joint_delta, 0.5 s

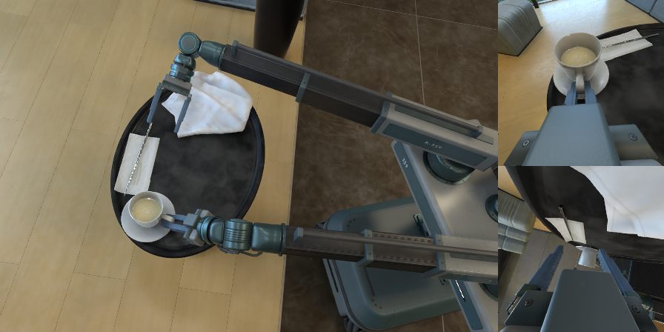R joints 33 207 213 58 -89 78, 852 -451 724, 48 70 -53, -87 45 -18, 70. L joints -18 143 167 22 -40 -28, 882 -161 708, 65 -47 -60, -58 -81 0, 12. Torso joints 363. Camera 850 186 1745, -19 -40 -90, -97 23 10

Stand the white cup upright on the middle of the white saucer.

L499501501496497504488
